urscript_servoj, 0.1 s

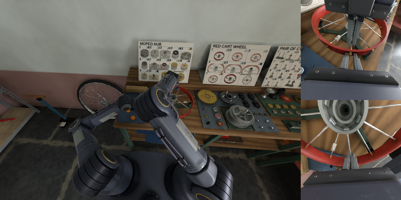R joints -57 73 -73 86 63 81 39, 481 -13 81, -15 26 -95, -86 -50 0, 2. L joints 54 97 91 122 -106 64 7, 454 28 64, 34 -67 -66, -87 -49 6, 14. Torso joints 481. Base. Head 5 52. Camera 48 8 680, 61 5 -79, 9 -100 0
servoj([-0.9919, 1.2683, -1.2800, 1.5013, 1.0960, 1.4195, 0.6783]) # right
rq_move(251) # right
servoj([0.9349, 1.7015, 1.5839, 2.1240, -1.8555, 1.1207, 0.1218]) # left
rq_move(223) # left
set_torso([0.481])
set_base([0.000, 0.000, 0.0000])
set_head([0.0874, 0.9061])

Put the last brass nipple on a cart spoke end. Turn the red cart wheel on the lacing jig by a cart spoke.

servoj([-0.9921, 1.2668, -1.2776, 1.5023, 1.1005, 1.4211, 0.6786]) # right
rq_move(255) # right
servoj([0.9205, 1.6715, 1.5865, 2.1635, -1.9081, 1.1297, 0.1785]) # left
rq_move(201) # left
set_base([0.000, 0.000, 0.0002])
